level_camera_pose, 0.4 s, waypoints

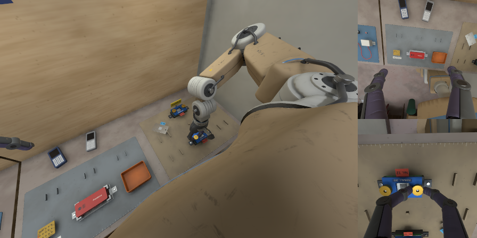R 91 560 283, 0 100 0, -86 0 -50, 18, tips 0 -17 146, 0 18 146. L -376 233 48, 0 100 0, 74 0 67, 126, tips 0 75 146, 0 -74 147. Base. Head -42 54. Camera 605, 0 82 58, 100 0 0
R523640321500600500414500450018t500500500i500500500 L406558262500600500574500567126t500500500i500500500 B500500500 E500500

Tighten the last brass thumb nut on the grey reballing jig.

R522640321500600500409500542004t500508497i500490496 E501500
